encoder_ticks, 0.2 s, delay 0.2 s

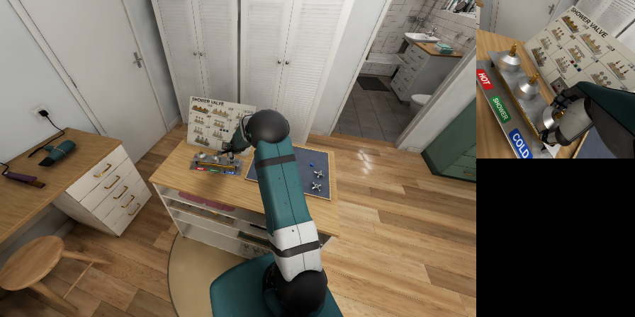R joints 2 45 96 2 6, 680 -3 72, 2 7 -100, 99 -12 1, 46, tips 15 15 125, 24 75 125, 6 75 126. Torso joints 659. Base. Head -16 46. Camera -8 150 775, 68 -19 -71, -28 -96 0
2071,2558,3140,2072,2122,46,15,15,125,24,75,125,6,75,126,659,0,0,2048,1864,2570

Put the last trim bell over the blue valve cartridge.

2071,2513,3145,2113,2121,62,15,9,125,24,85,125,6,85,126,659,0,0,2048,1863,2570
